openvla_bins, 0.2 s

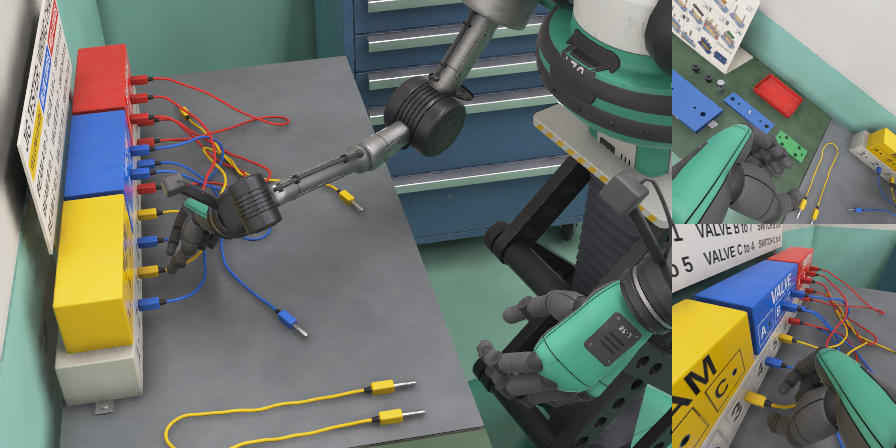R -236 48 1355, -52 73 45, -19 -61 77, 13, tips 15 27 124, 15 67 125, 6 44 73, -10 40 65, -21 39 59. L 155 102 859, -46 3 89, 54 -78 31, 25, tips 15 -26 124, 21 -67 126, 4 -67 125, -12 -68 122, -27 -69 109. Base. Camera 939, -3 -78 -62

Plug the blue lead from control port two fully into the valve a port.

141 123 122 125 96 103 37 128 128 128 128 128 128 128 127 129 128 128 128 128 128 128 128 128 128 128 128 128 68 128 128 128 128 128 128 128 128 128 128 128 128 128 128 128 128 128 128
